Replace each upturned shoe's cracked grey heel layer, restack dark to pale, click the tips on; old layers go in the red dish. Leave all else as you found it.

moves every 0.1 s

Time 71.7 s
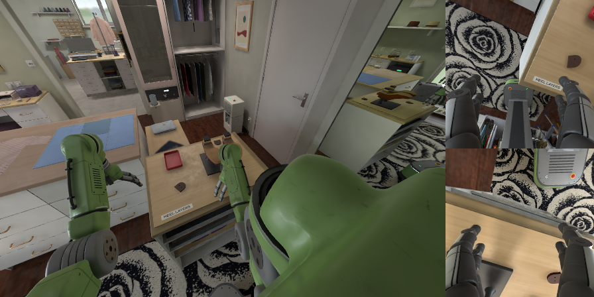C541 R509671362500600500429500429126t518426647i518574647m482574647r482426647e525625287 L395640336500600500571500571126t518574647i518426647m482426647r482574647e426606270 E455541

R500500499 L500500498
R500497500 L503500501
R499491503 L507499505
R498482508e497491514 L513498509
R496472512 L518497513
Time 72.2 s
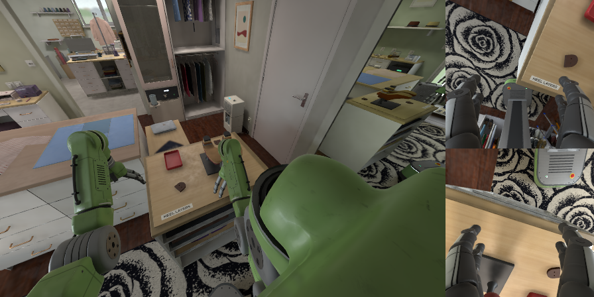C541 R509667364500600500429500429126t518426647i518574647m482574647r482426647e524623290 L398639339500600500571500571126t518574647i518426647m482426647r482574647e427605272 E455541

R496468514e495484522 L517497513501500500500e505490507
R496467514e495481522 L512497509
R496473511e496481518 L508499505
R497482506e497485513
R498491502e498491508
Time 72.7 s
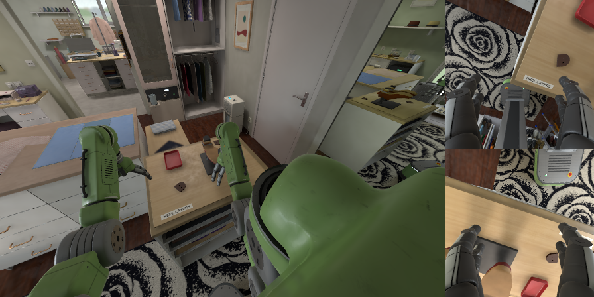C541 R507651371500600500429500429126t518426647i518574647m482574647r482426647e522615299 L404638344500600500571500571126t518574647i518426647m482426647r482574647e430602275 E455541

Re499495504
R500499499
hold
R501501499
hold
